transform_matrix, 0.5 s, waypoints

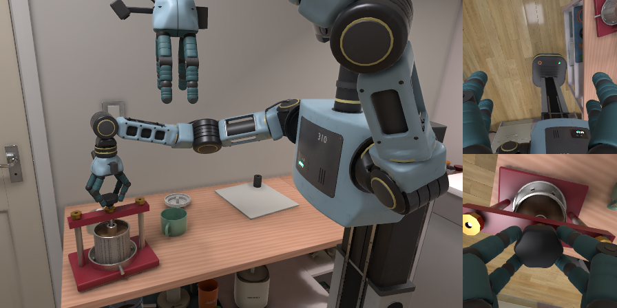R 616 -276 1035, 0 0 -100, -86 -51 0, 37, tips 19 -27 130, 19 25 130, -19 24 130, -19 -27 131. L 456 123 1414, 0 0 -100, 0 -100 0, 112, tips 19 66 131, 19 -66 131, -19 -66 131, -19 66 131. Base. Camera 505 669 1490, -25 -91 -32, -97 24 5
right matrix: 0.506 -0.862 0.004 0.616 -0.862 -0.506 0.002 -0.276 0.001 -0.004 -1.000 1.035; gripper: 0.037; thumb: 0.019 -0.027 0.130; index: 0.019 0.025 0.130; middle: -0.019 0.024 0.130; ring: -0.019 -0.027 0.131
left matrix: 1.000 0.001 -0.002 0.456 0.001 -1.000 0.001 0.123 -0.002 -0.001 -1.000 1.414; gripper: 0.112; thumb: 0.019 0.066 0.131; index: 0.019 -0.066 0.131; middle: -0.019 -0.066 0.131; ring: -0.019 0.066 0.131
base: 0.000 0.000 0.000

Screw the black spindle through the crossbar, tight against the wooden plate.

right matrix: 0.996 0.086 0.003 0.617 0.086 -0.996 -0.002 -0.275 0.002 0.002 -1.000 1.034; gripper: 0.051; thumb: 0.018 -0.033 0.131; index: 0.019 0.034 0.131; middle: -0.019 0.033 0.130; ring: -0.019 -0.034 0.131
left matrix: 1.000 0.001 -0.003 0.456 0.001 -1.000 0.001 0.123 -0.003 -0.001 -1.000 1.414
